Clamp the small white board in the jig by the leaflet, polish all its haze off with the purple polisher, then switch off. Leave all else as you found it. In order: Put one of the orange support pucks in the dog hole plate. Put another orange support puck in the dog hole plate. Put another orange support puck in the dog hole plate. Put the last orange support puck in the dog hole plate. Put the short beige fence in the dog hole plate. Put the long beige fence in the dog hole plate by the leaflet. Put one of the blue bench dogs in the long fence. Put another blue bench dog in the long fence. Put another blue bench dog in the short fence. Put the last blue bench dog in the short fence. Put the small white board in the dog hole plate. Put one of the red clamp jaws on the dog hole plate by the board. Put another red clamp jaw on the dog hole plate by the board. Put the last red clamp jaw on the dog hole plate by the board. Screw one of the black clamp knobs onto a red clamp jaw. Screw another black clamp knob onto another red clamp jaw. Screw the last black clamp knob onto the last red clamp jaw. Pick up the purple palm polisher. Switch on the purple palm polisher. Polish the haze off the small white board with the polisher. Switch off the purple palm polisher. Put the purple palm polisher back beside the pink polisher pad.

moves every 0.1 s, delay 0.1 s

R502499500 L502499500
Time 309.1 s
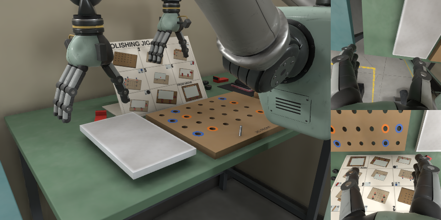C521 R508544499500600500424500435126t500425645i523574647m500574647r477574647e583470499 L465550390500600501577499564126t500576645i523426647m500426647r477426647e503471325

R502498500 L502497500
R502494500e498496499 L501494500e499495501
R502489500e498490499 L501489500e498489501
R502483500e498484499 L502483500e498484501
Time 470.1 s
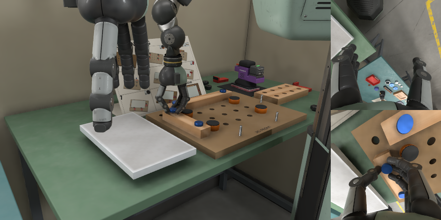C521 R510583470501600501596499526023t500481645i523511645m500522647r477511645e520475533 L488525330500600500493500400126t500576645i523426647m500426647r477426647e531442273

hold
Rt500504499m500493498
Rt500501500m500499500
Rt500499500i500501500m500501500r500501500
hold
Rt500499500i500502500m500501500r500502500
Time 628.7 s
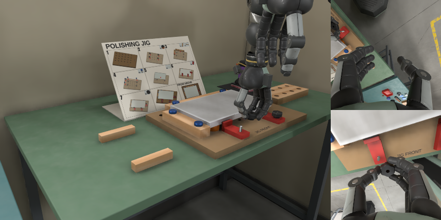C521 R568577438500600500587500549025t500482644i523513645m500524647r477513645e576468502 L555524376500600500496500400053t500537645i523465646m500465646r477465646e591442314

R501500488500495501500
R501500496
hold
hold
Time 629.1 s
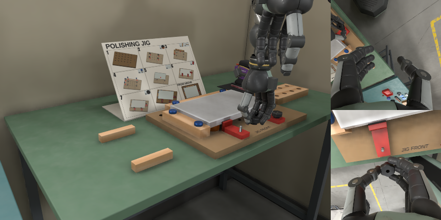C521 R568578435500600500585500553025t500482644i523513645m500524647r477513645e576468498 L555524377500600500496500400053t500537645i523465646m500465646r477465646e591442314

R502499501t500507498m500485495
R502499500
R501499500
R499500502
R498500504
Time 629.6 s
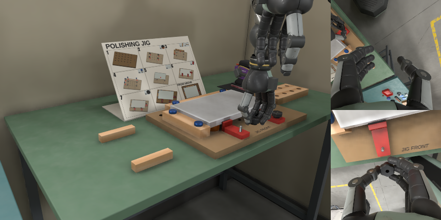C521 R567578435500600500585500552025t500481644i523513645m500523647r477513645e576468498 L555524377500600501496501400053t500537645i523465646m500465646r477465646e591442313

R498500505
R498500505
R498501504
R497501504
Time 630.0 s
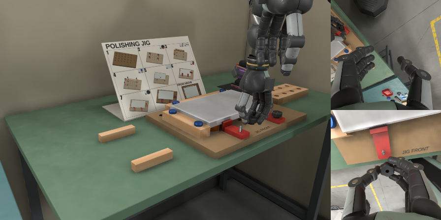C521 R566578436500600500585500553025t500481644i523513645m500523647r477513645e576468499 L555524377500600500496500400053t500537645i523465646m500465646r477465646e591442314

R497500505
R498500505
R498500505499500500500
R497500504
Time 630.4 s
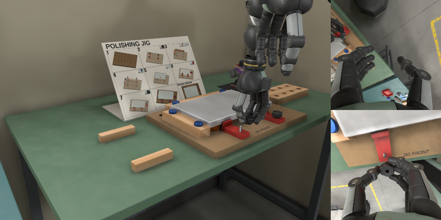C521 R564579438500600500585500553025t500481644i523513645m500523647r477513645e576469501 L555524377500600501496501400053t500537645i523465646m500465646r477465646e591442313

R497500504
R498501504500500499500
R498501504
R498500504
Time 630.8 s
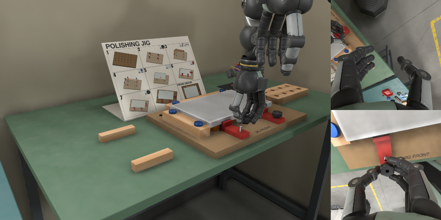C521 R562580440501600500585500553025t500481644i523513645m500523647r477513645e576469502 L555524377500600501496500400053t500537645i523465646m500465646r477465646e591442313

R498500504
R497500504
R497500504
R498501504
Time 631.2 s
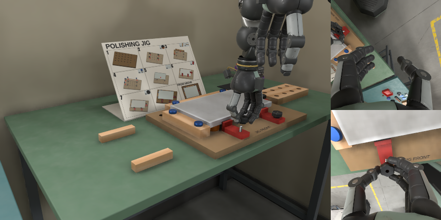C521 R561580441501600499585500553025t500481644i523513645m500523647r477513645e576469503 L555524377500600500496500400053t500537645i523465646m500465646r477465646e591442313

R500502503
R501504501
R501504500
R502504500
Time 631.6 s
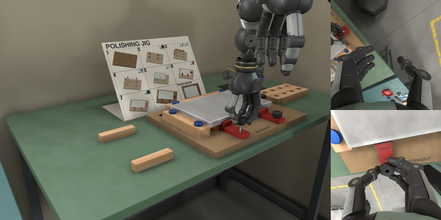C521 R561582441501600499585500553025t500481644i523513645m500523647r477513645e576470503 L555524377500600500496500400053t500537645i523465646m500465646r477465646e591442313

R502503501
R501503501
R501503501
R501499501
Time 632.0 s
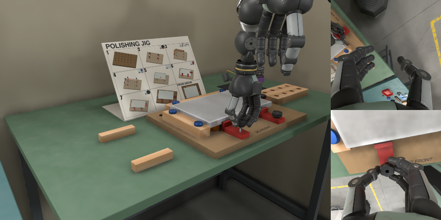C521 R561583441501600499585500553025t500481644i523513645m500523647r477513645e576471502 L556524377500600501496501400053t500537645i523465646m500465646r477465646e591442313

hold
hold
hold
hold
hold
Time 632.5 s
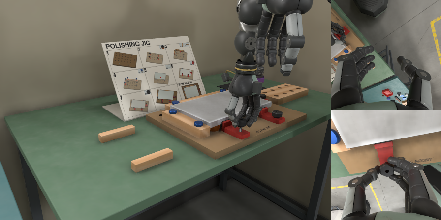C521 R561583441501600499585500553025t500480645i523513645m500523647r477513645e576471503 L555524377500600500496500400053t500537645i523465646m500465646r477465646e591442313

hold
R502500501
R503500502499500500500
R502500502
R501500502
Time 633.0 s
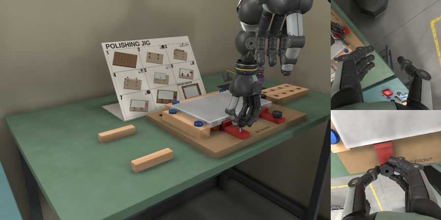C521 R561583442501600499585500553025t500480645i523513645m500523647r477513645e576471504 L555524377500600501496500400053t500537645i523465646m500465646r477465646e591442313

R500500502
R499500501
R499500500
R499500500
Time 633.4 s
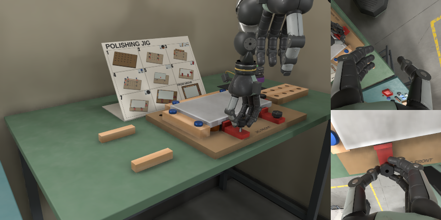C521 R561583442501600499585500553025t500481645i523513645m500523647r477513645e576471503 L556524377500600501496500400053t500537645i523465646m500465646r477465646e591442313

R499500499
R500500498
R500500498
R501500498
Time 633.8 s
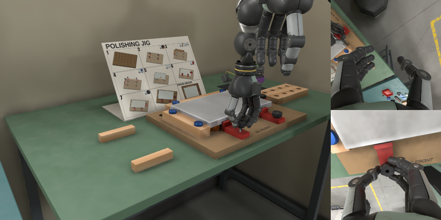C521 R561583441501600499585500553025t500481645i523513645m500524647r477513645e576472503 L555524377500600500496500400053t500537645i523465646m500465646r477465646e591442314

hold
R502499499
R503499499
R503500500
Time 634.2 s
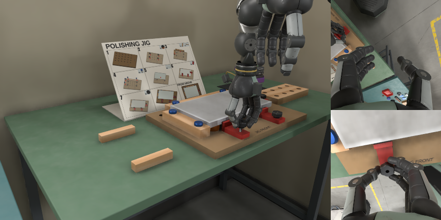C521 R561584441501600499585500553025t500481645i523513645m500524647r477513645e576472503 L555524377500600500496500400053t500537645i523465646m500465646r477465646e591442313

R502500501
R502500502
R501500501
hold
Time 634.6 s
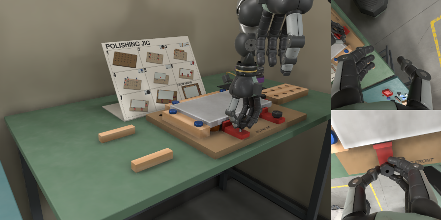C521 R561584441501600499585500553025t500481645i523513645m500524647r477513645e576472503 L555524377500600501496500400053t500537645i523465646m500465646r477465646e591442313

R500500500
hold
hold
hold
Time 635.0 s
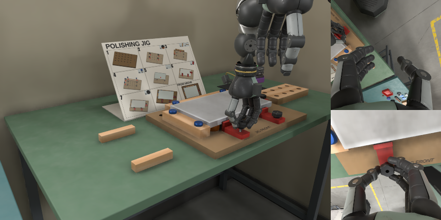C521 R561584441501600499585500553025t500481645i523513645m500524647r477513645e576472503 L555524377500600500496500400053t500537645i523465646m500465646r477465646e591442313

hold
R501501501
R501503501
R501503500
R501503500
R501503501
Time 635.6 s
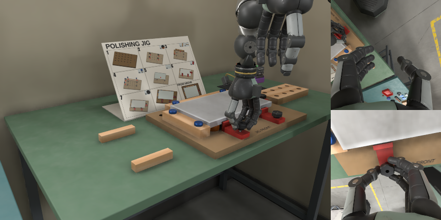C521 R561586441501600499585500553025t500481645i523513645m500524647r477513645e576473503 L555524377500600500496500400053t500537645i523465646m500465646r477465646e591442313

R501503501
R501502500
R501502500
R501499500
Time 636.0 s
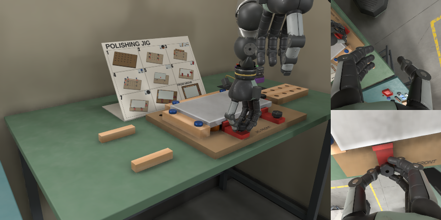C521 R561586441501600499585500553025t500481644i523513645m500524646r477513645e576474502 L556524377500600500496500400053t500537645i523465646m500465646r477465646e591442313

hold
hold
hold
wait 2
R503497500501500501500t500504499m500492498
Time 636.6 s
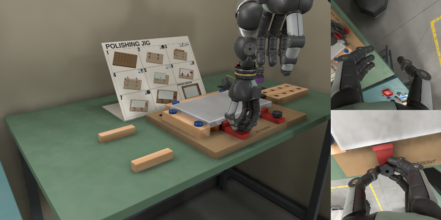C521 R561586441501600499585500552025t500481645i523513645m500523647r477513645e576474502 L555524377500600500496500400053t500537645i523465646m500465646r477465646e591442313

R506495501501500502500t500501500m500499500
R507495501t500500499i500501500m500501500r500501500
R508496502t500501499m500502500
R509498504t500501499i500502500m500502500r500502500
